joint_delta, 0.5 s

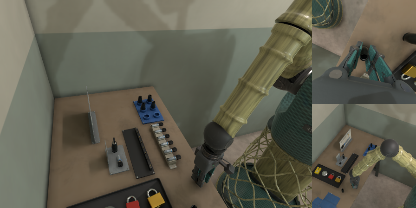R joints 144 -9 3 118 11 -26 89, 646 -148 37, 0 0 -100, 100 -2 0, 21. Torso joints 543. Base. Camera 1059 39 676, -51 -60 -61, -80 59 9

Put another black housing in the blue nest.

R539525479520482477498479
